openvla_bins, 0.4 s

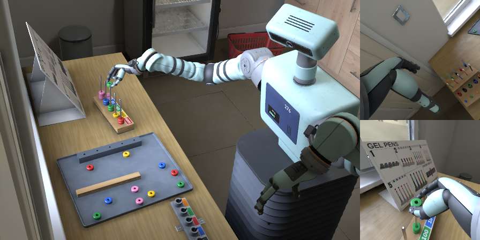R -280 -148 1734, -59 80 11, -61 -54 58, 11, tips 14 24 104, 13 56 105, 5 38 53. L 216 179 945, -6 79 62, 92 -20 34, 81, tips 13 10 103, 18 -89 104, 3 -90 105. Base. Camera 1137, 6 -78 -62

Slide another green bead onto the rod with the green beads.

127 143 139 133 128 128 0 128 128 128 128 128 128 128 128 128 128 128 128 128 128 128 255 128 128 128 128 128 128 128 128 128 128 128 128
